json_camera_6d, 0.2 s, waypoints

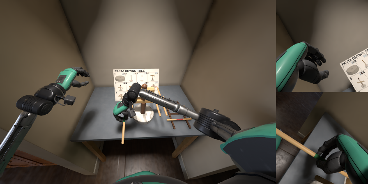R -83 160 546, 18 71 68, -98 16 9, 7, tips 15 35 124, 24 57 125, 6 58 125, -10 43 56, -22 42 50. L -267 -68 476, 20 -3 98, -4 100 4, 20, tips 15 -30 125, 21 -64 125, 4 -64 125, -12 -65 122, -28 -67 109. Base. Head -15 40. Camera 670, 1 -74 -67
{"right": {"position": [-0.083, 0.160, 0.546], "rotation": [0.049, 0.686, -0.726, -0.983, 0.162, 0.087], "gripper": 0.007, "thumb": [0.015, 0.035, 0.124], "index": [0.024, 0.057, 0.125], "middle": [0.006, 0.058, 0.125], "ring": [-0.010, 0.043, 0.056], "little": [-0.022, 0.042, 0.050]}, "left": {"position": [-0.267, -0.068, 0.476], "rotation": [0.979, 0.047, -0.198, -0.039, 0.998, 0.043], "gripper": 0.020, "thumb": [0.015, -0.030, 0.125], "index": [0.021, -0.064, 0.125], "middle": [0.004, -0.064, 0.125], "ring": [-0.012, -0.065, 0.122], "little": [-0.028, -0.067, 0.109]}, "base": [0.000, 0.000, 0.000], "head": [-0.256, 0.706]}

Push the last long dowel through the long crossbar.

{"right": {"position": [-0.084, 0.145, 0.559], "rotation": [0.049, 0.686, -0.726, -0.983, 0.162, 0.086], "gripper": 0.000, "thumb": [0.016, 0.046, 0.120], "index": [0.023, 0.052, 0.123], "middle": [0.006, 0.054, 0.124], "ring": [-0.010, 0.043, 0.056], "little": [-0.021, 0.041, 0.051]}, "left": {"position": [-0.267, -0.068, 0.476], "rotation": [0.978, 0.048, -0.202, -0.041, 0.998, 0.041], "gripper": 0.020, "thumb": [0.015, -0.029, 0.125], "index": [0.021, -0.065, 0.126], "middle": [0.004, -0.064, 0.125], "ring": [-0.012, -0.065, 0.122], "little": [-0.027, -0.068, 0.109]}, "base": [0.000, 0.000, 0.000], "head": [-0.256, 0.705]}
